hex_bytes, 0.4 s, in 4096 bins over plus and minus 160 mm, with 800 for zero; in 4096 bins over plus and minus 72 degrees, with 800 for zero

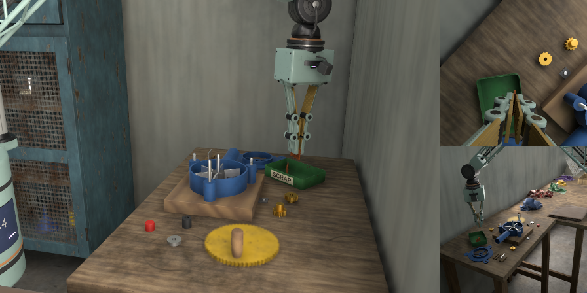R 198 296 970, -2 100 -1, -92 -3 -39, 2. Base. Camera 407, 0 30 95, 100 -1 0

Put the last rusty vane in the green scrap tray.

7C76D69777F8805880FFF800800800
